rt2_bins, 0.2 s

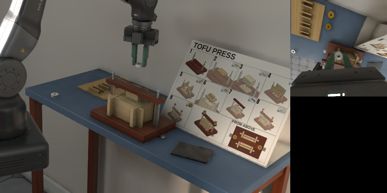R 545 72 184, 0 0 -100, 69 -73 0, 26. Camera -157 -1283 698, 44 81 -39, 89 -45 7

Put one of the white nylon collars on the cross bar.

0 103 130 141 128 128 156 252
